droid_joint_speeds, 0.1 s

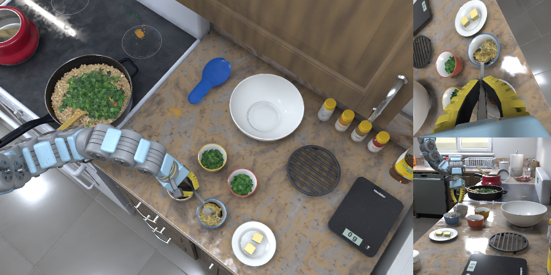R joints -43 2 -19 33 131 32 32, 513 291 104, 48 11 -87, -26 -93 -26, 3. Torso joints 535. Base. Camera 737 8 1375, -20 33 -92, 87 48 -1

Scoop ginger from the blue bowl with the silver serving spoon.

[-0.05, 0.04, 0.02, -0.05, -0.26, 0.05, -0.51, 1.00, -0.003, 0.000, 0.000, 0.00]
